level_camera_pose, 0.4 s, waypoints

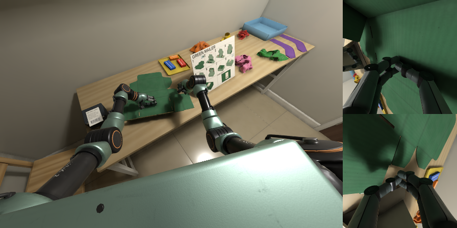R 72 621 603, -29 79 54, -54 -60 58, 0, tips 0 -5 144, 12 3 146, -12 4 147. L -126 658 497, 62 75 22, -75 65 -12, 0, tips 0 -1 141, 12 -9 148, -12 -5 147. Base. Camera 671, 0 85 53, 100 0 0
R518655401471579554446440558000t500500500i500500500m500500500 L469665374562575522425565488000t500500500i500500500m500500500 B500500500

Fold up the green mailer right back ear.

R520659406478578559453439564000t500501500i500500499m500498500 L468669374561576522424564488000t500503502i500511497m500507498
